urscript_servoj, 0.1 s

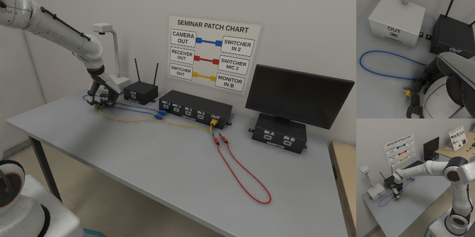R joints -24 8 110 -13 49 23, 536 263 16, -31 24 -92, 94 -9 -34, 0, tips 25 54 154, 26 80 157, 9 62 105, -14 57 94, -31 56 85. Torso joints 271. Base. Camera 41 -487 467, 73 45 -51, 56 -83 6
servoj([-0.4226, 0.1377, 1.9225, -0.2262, 0.8487, 0.3968])
rq_move(255)
set_thumb([0.025, 0.054, 0.154])
set_index([0.026, 0.080, 0.157])
set_middle([0.009, 0.062, 0.105])
set_ring([-0.014, 0.057, 0.094])
set_little([-0.031, 0.056, 0.085])
set_torso([0.271])
set_base([0.000, 0.000, 0.0000])

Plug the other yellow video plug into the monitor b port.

servoj([-0.4571, 0.0855, 2.0039, -0.2837, 0.7486, 0.5104])
set_thumb([0.025, 0.053, 0.155])
set_index([0.026, 0.081, 0.157])
set_little([-0.030, 0.056, 0.085])
